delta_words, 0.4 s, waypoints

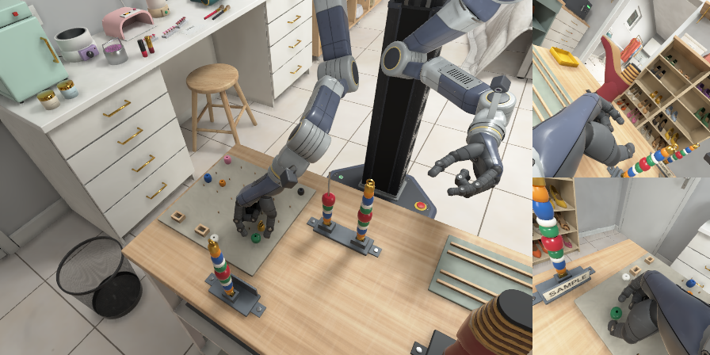R -83 613 442, -5 93 -37, -99 0 15, 21, tips 15 21 125, 15 72 126, 6 44 74, -10 40 66, -21 39 60. L 287 478 434, -93 18 -32, -32 0 95, 21, tips 16 -21 125, 15 -72 125, 7 -44 74, -10 -40 66, -22 -39 60. Base. Camera 652, -7 71 70, 100 9 0

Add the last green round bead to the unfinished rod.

R left 1 down 13 close 1t500501500i500500500m500500500l500500499 L right 0 tipaway 0 open 1t500501500i500500500m500500500r500500500l500500500 B500500500
